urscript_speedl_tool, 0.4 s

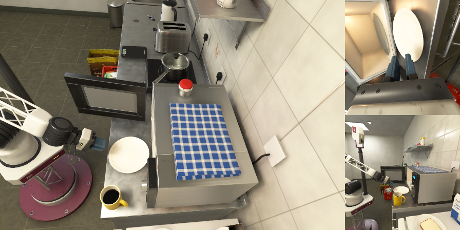R -232 833 439, 84 54 1, -53 84 -14, 17. Camera 936, 9 79 61, 99 -11 0

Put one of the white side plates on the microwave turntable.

speedl(in_tool([0.004, 0.116, 0.024, 0.12, -0.17, 0.19]), a=5)
rq_move(210)
